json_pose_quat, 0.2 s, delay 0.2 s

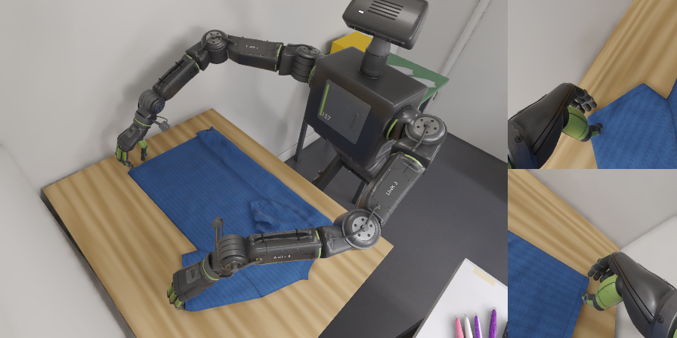R 619 -413 55, 2 0 -100, 100 8 2, 33, tips 15 23 124, 21 71 125, 4 71 125, -13 71 121, -27 73 110. L 694 90 37, 2 0 -100, -91 41 -2, 33, tips 15 -22 124, 21 -71 126, 4 -71 125, -13 -72 122, -28 -73 109. Base. Camera 802 416 875, -45 -50 -74, -79 61 6
{"right": {"position": [0.619, -0.413, 0.055], "rotation": [0.006, 0.678, 0.735, 0.007], "gripper": 0.033, "thumb": [0.015, 0.023, 0.124], "index": [0.021, 0.071, 0.125], "middle": [0.004, 0.071, 0.125], "ring": [-0.013, 0.071, 0.121], "little": [-0.027, 0.073, 0.110]}, "left": {"position": [0.694, 0.090, 0.037], "rotation": [0.008, -0.543, 0.840, -0.006], "gripper": 0.033, "thumb": [0.015, -0.022, 0.124], "index": [0.021, -0.071, 0.126], "middle": [0.004, -0.071, 0.125], "ring": [-0.013, -0.072, 0.122], "little": [-0.028, -0.073, 0.109]}, "base": [0.000, 0.000, 0.000]}

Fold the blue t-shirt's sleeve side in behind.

{"right": {"position": [0.633, -0.414, 0.039], "rotation": [0.009, 0.679, 0.734, 0.007], "gripper": 0.034, "thumb": [0.015, 0.022, 0.124], "little": [-0.027, 0.072, 0.110]}, "left": {"position": [0.694, 0.089, 0.037], "thumb": [0.015, -0.023, 0.125], "index": [0.021, -0.070, 0.125]}}
